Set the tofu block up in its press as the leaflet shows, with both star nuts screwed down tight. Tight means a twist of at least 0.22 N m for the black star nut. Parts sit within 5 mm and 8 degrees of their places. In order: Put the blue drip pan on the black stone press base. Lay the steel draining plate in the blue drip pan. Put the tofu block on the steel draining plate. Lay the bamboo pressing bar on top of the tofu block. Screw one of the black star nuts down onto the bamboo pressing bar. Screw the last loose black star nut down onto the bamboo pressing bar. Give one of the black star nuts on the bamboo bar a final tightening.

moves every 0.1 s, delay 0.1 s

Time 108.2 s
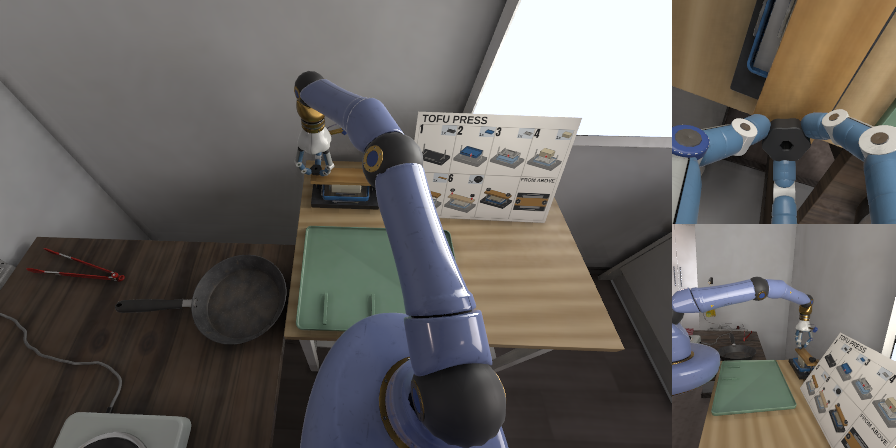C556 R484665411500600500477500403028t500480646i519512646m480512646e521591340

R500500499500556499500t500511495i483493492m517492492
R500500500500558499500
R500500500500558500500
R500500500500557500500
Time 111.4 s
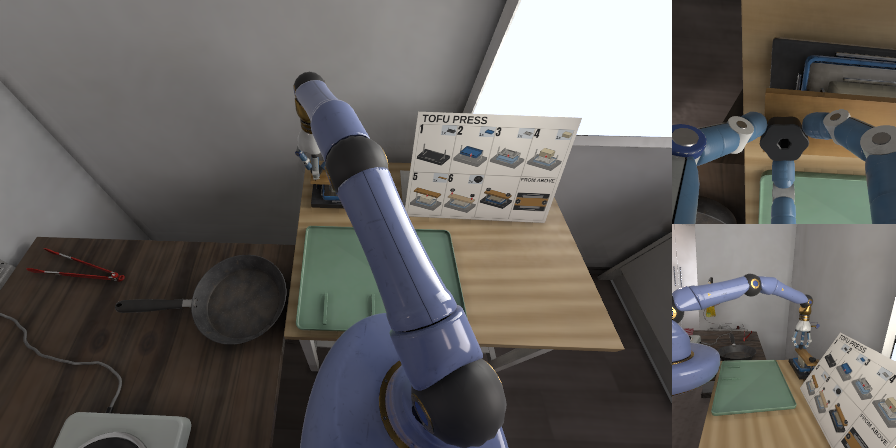C556 R484666411500600500593500463032t500476647i520513646m478512646e507588335

R500500499500445500500t500497499i503502500m498502500
R500500500500445500500
R500500500500446500500m499501500
R500500500499446500500t500498500i501500500m499500500
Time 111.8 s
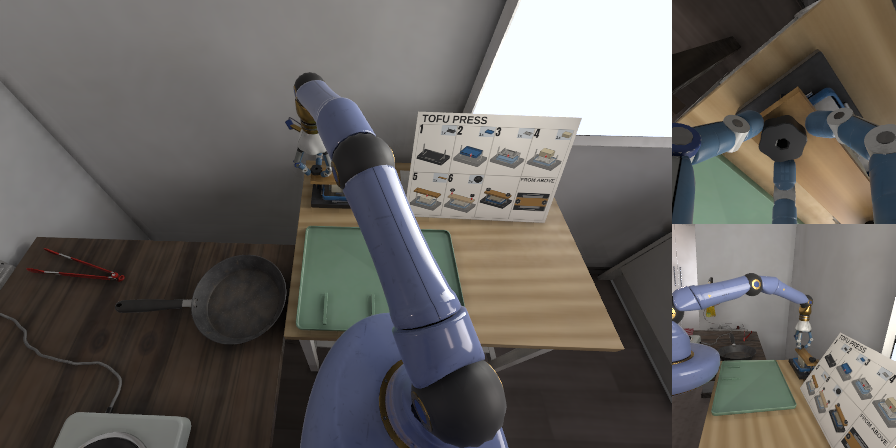C556 R484666411501600501590499544037t500474646i523514646m477514646e509587335

R500499499499445500500t500498501i502500501
R500500499500445500500m499500501
R500500500500446500500m499500501
R500500500499446500500
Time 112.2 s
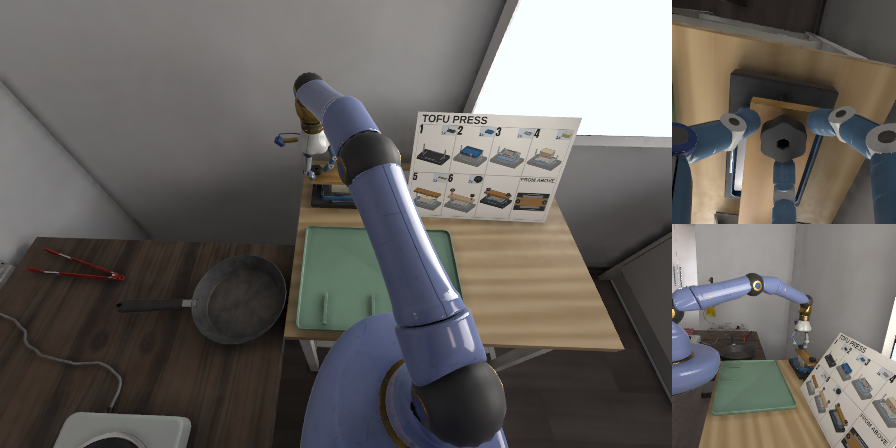C556 R484666411501600501527499596040t500471647i524514647m476514646e512587336

R500500500499445500500m499500500
R500500500500446500500
R500500499500446500500
R500500499500446500500
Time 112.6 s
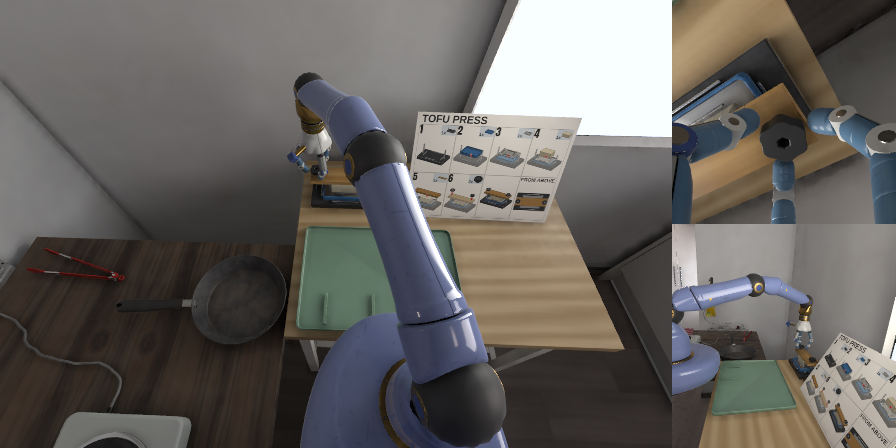C556 R484666411500600501448500585041t500471647i525514647m475514647e514588337

R501500500499446500500
R500500500499445500500
R500500500500445500500e509502503
R500499500500446500500
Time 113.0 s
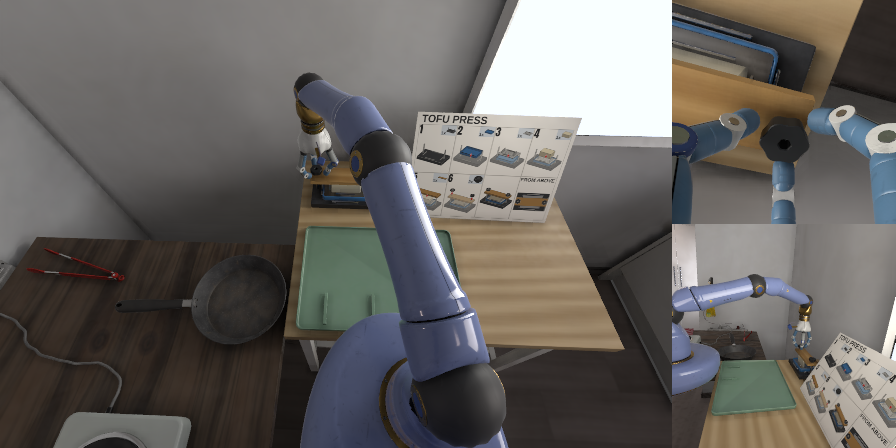C556 R484666411500600500400500509041t500471647i525514647m475514647e518588338

R500499500500446500500
R500500499500446500500
R500500499500446500500
R500500500500445500500
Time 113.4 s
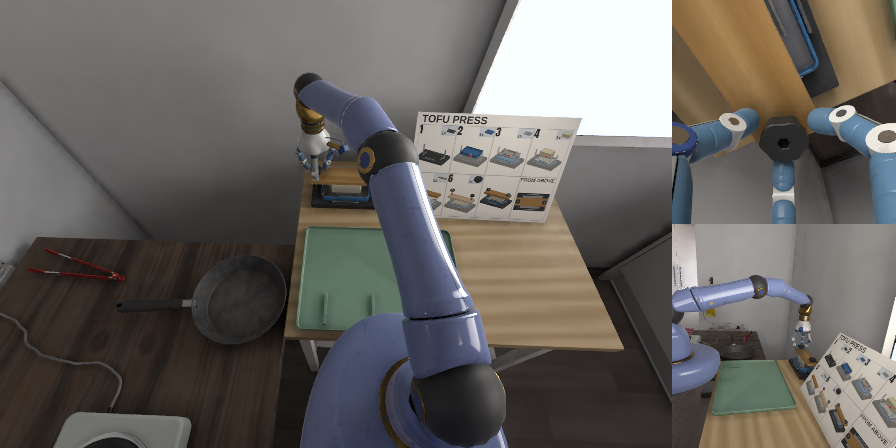C556 R484666411500600500420500441041t500471647i525514647m475514647e520589339

R500501500500446500500
R500500500500450500500
R500499500500468500500
R500500500500489500500
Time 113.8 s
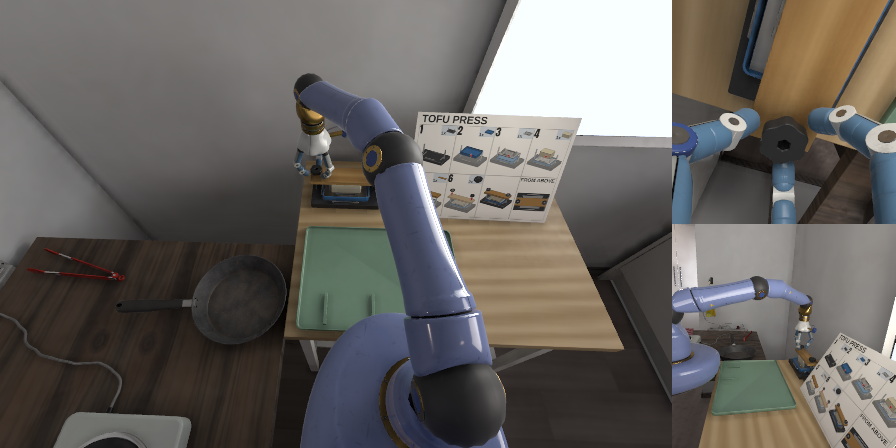C556 R484666411500600500488500401041t500471647i525514647m475514647e521590340

hold
hold
R501499499500505500500t500503500i497498500m503499500
R501498499500510500500t500505500i495497500m505498500
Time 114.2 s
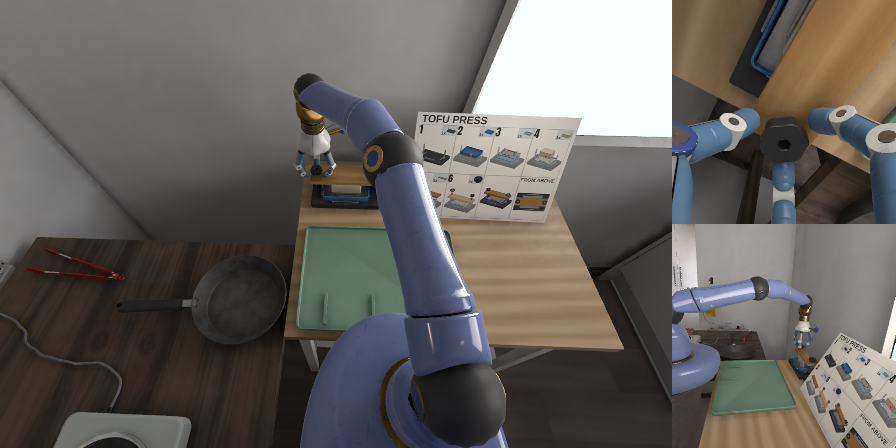C556 R484666411500600500498500400041t500471647i525514647m475514647e522591340

R500498500500517500500t500505500
R500499500500526500500t500505500i495497500m504497500
R500500500500539500500t500505500i495497500m504497500
R500500500500551500500t500501500i497499500m500499500
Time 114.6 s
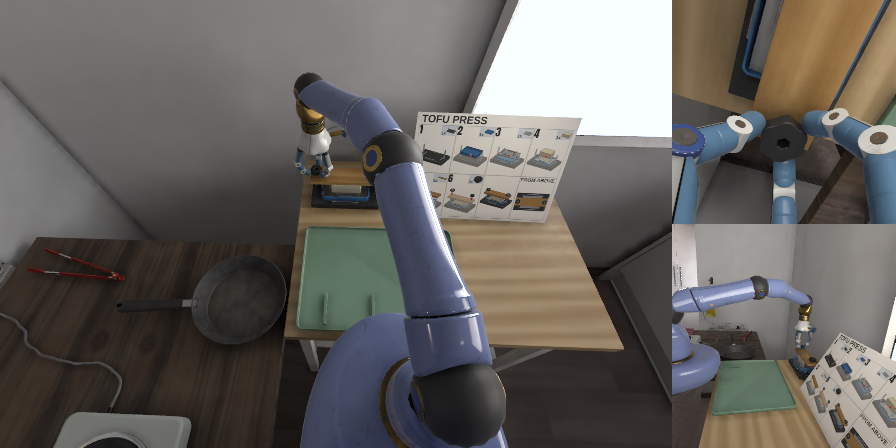C556 R484666411500600500464500407031t500476647i520511647m479512647e521589339

R500500500500555500500t500506498i493497497m507496497
R500500500500556500500t500511495i487493493m513492493
R500500500500557500500t500515493i482491490m517489491
R500500500500557500500
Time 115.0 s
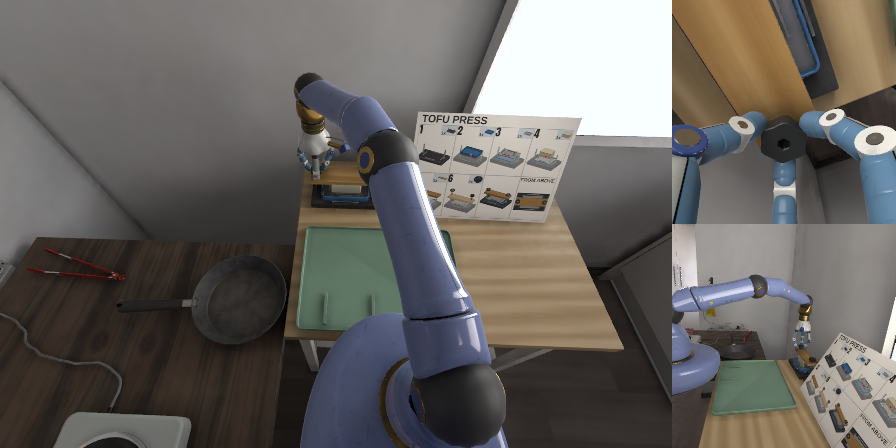C556 R484666411500600500411500455029t500478647i519511647m481512647e519589339

R500499500500557500500t500513494
R500499500500557500500
R500499500500557500500
R500499500500556500500
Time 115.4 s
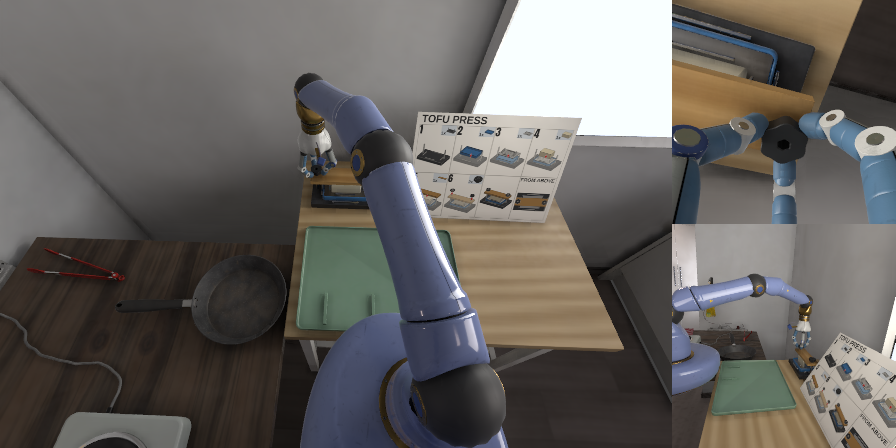C556 R484666411500600500413500549028t500478646i518511647m481512646e516588337

R500499500500556500500
R501499500500557500500
R501499500500557500500
R501499499500557500500
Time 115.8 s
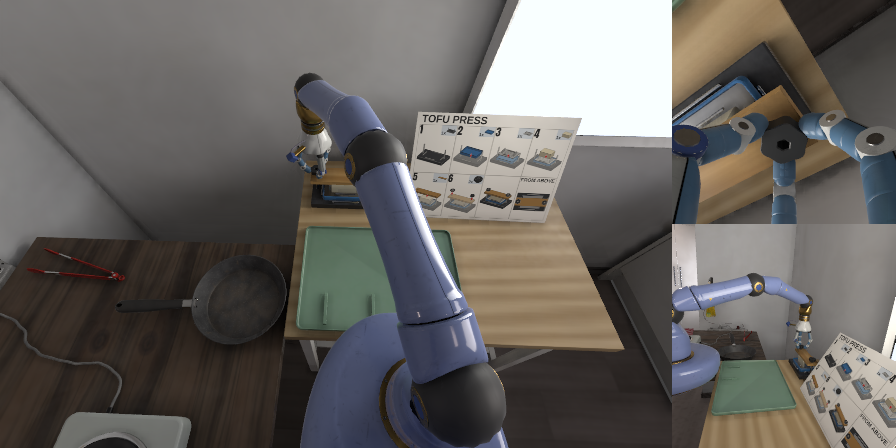C556 R484666411500600500470500595028t500478646i518511647m481512646e514587337

R501499499500556500500
R501499499500557500500e497499500
R501499499500557499500
R501499499500557500500
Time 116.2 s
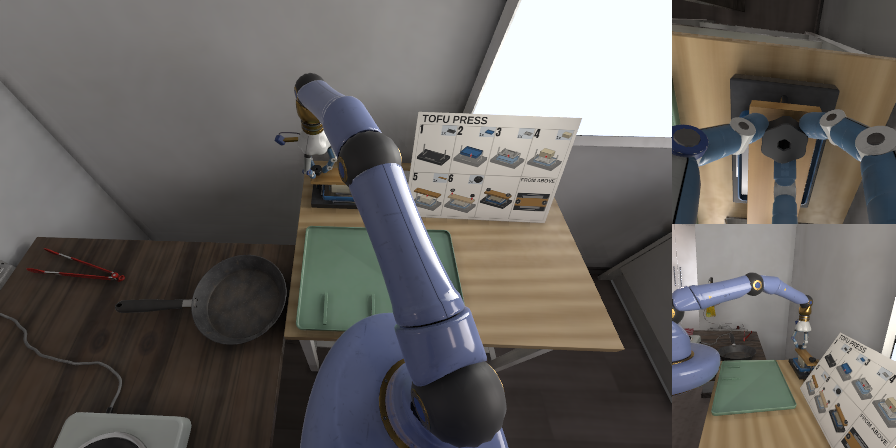C556 R484666411500600500562500578028t500478646i519511647m481512646e511587336

R501499499500557500500
R501499499500557500500
R501499499500557500500
R500499499500557500500
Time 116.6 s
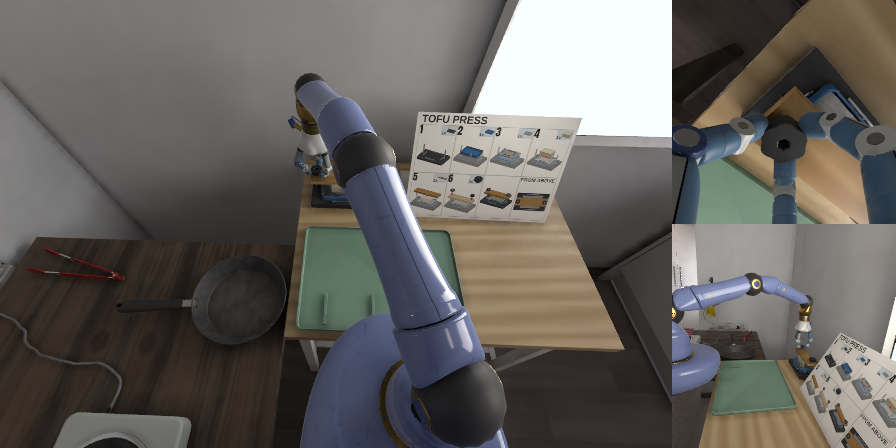C556 R484666411500600500600500503028t500478646i519510647m481512646e508587335

R500499499500557500500
R500499499500553500500
R500499499499532500500
R500499499499511500500
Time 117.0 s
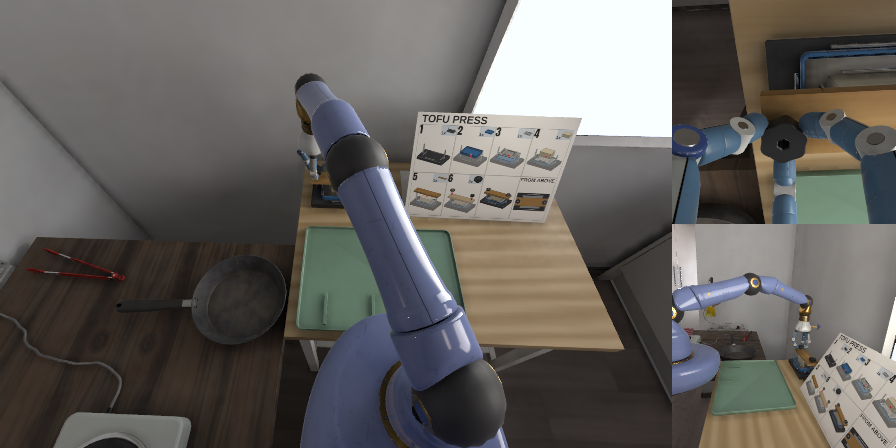C556 R484666411500600500576501435028t500478646i519510646m481512646e506587334

hold
hold
R500499499500495500500t500510496i487493494m511492495
R500499499500487500500t500503499i495498498m504497498
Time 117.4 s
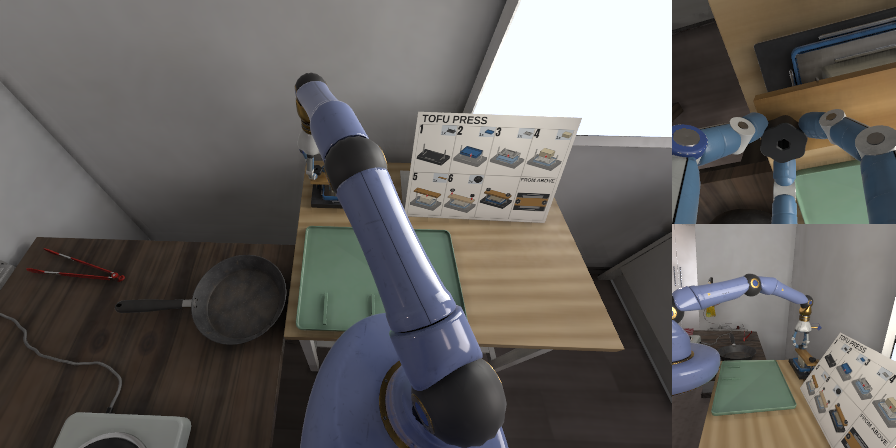C556 R484666411500600500570500428028t500478646i519510646m481511646e506588334

R500499499500469500500t500499500i501500500m500501500
R500499499500451500500t500499500m499501500
R500499499500443500500t500498500i502500500m499502500
R500500500500442500500t500498500i502500500m498502500
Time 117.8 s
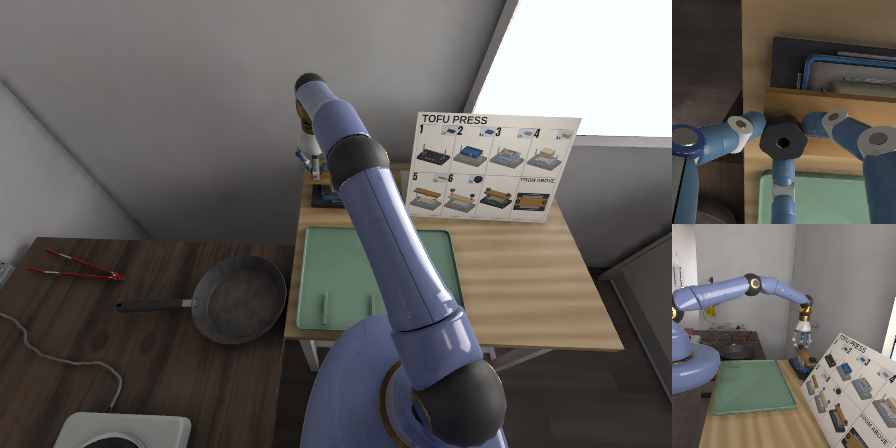C556 R484666411500600500594500465031t500476647i520512647m480511646e507587335

R500500500500442500500t500496500i505502500m496503500
R500500500500442501500i504502499
R500499500500442501500
R501499500500443500500i501501500
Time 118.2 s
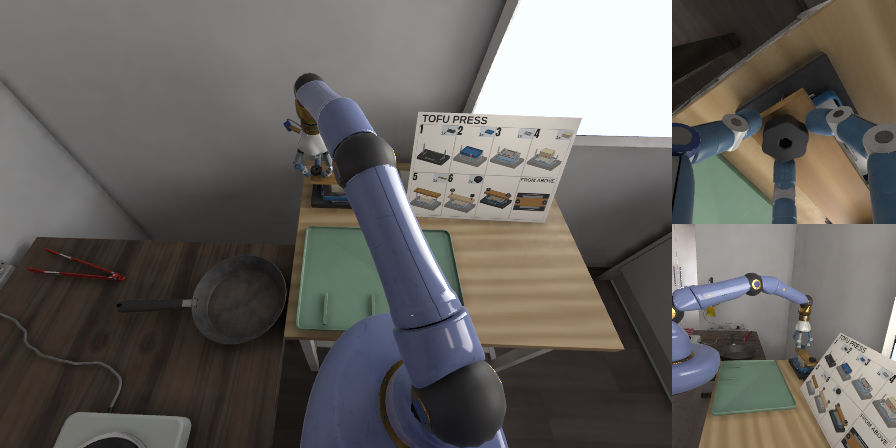C556 R484666411500600500586500550039t500472647i524513647m477514646e510587335

R500500499500443500500m499500500
R500500500500443500500
R501500500500443500500
R501500500500442500500
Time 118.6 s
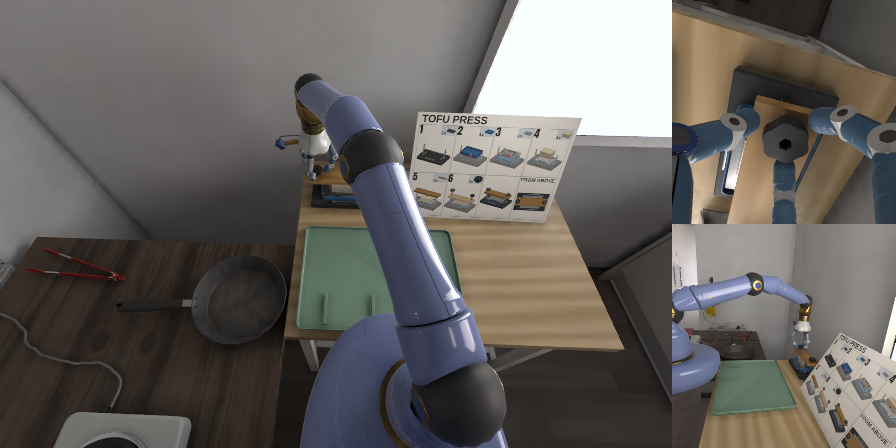C556 R484666411500600500506500600042t500471647i525514647m475514647e513587336

R500499500500442500500
R500499500500443500500
R500500500499443500500
R500500499499442500500
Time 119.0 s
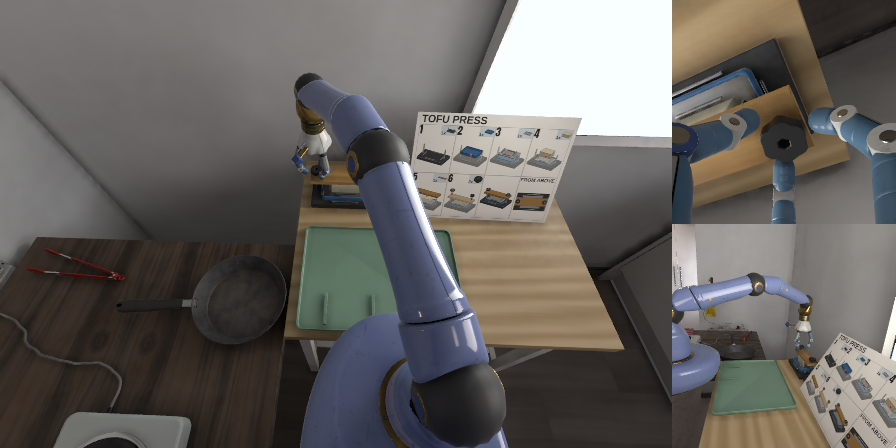C556 R484666411500600500427500568042t500471647i525515647m475514647e516588338

R500501500500442500500
R500500500500443500500
R500500500500443500500
R500499500500443501500
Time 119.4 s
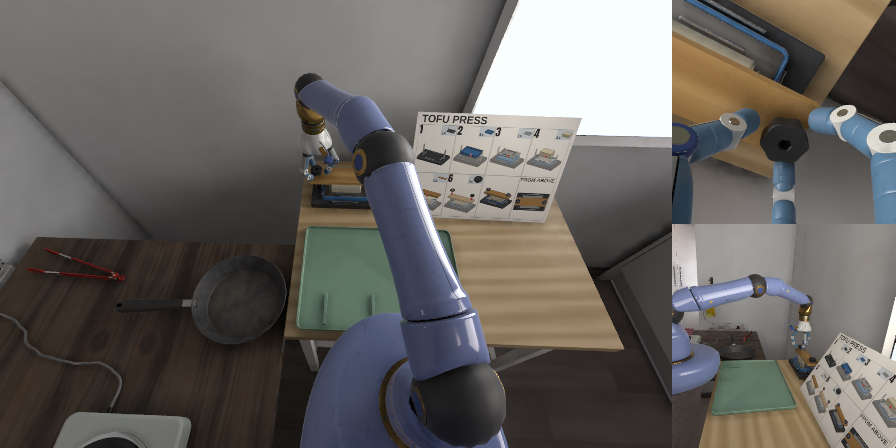C556 R484666411500600500400500498042t500471647i525515647m475514647e517589338

R500499500500442501500
R500500500500443500500
R500500500500443500500
R500500500500443500500
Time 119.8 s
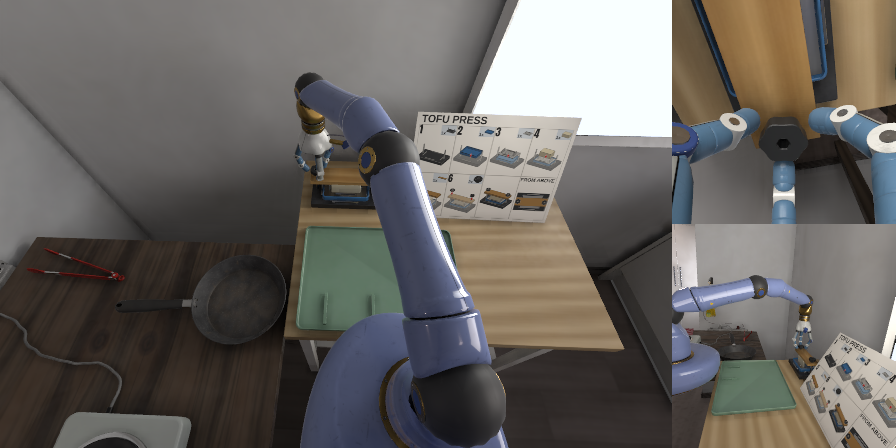C556 R484666411500600500438500422042t500471647i525515647m475514647e520590339

R500500500500442500500
R500500499500446501500e508503503
R500500500500466501500
hold
